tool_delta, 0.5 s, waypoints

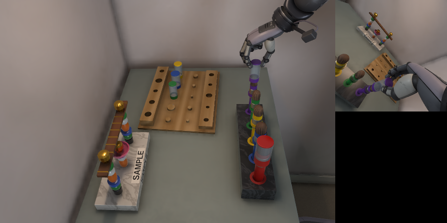R 191 460 652, 0 100 2, -98 -1 19, 17, tips 13 25 104, 21 53 105, 6 56 105, -8 36 47. Base. Camera 687, -7 68 73, 99 10 0

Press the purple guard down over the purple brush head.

R501499536500500500485t504530487i496485495m499484494r500499501 B500500500
